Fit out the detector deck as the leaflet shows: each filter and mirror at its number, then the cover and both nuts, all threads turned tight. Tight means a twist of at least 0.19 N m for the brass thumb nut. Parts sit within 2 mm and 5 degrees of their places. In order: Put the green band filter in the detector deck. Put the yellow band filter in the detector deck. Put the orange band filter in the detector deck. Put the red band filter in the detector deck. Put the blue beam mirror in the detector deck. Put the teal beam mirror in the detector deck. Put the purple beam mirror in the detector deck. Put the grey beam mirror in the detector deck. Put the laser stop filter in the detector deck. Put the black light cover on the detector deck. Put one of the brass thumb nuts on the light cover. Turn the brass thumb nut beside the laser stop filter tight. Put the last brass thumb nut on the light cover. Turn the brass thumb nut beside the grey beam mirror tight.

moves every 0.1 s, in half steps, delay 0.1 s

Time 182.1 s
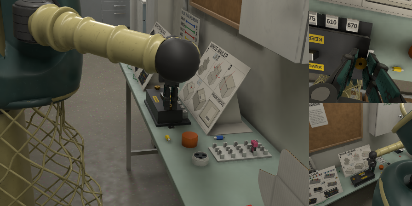C523 R520650602500600500490500400021e517573483

R497504501500602500500e496522499
R497504501499600502500
R497504501499584502500
R497504503500562500500e499516504
R497504503500534500500
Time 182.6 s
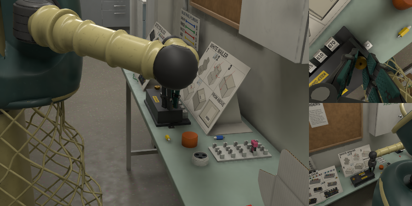C523 R520650602500600500424500436021e516576483

R497504501499512502500
hold
hold
R497502501500500500513
R497500501500496500500
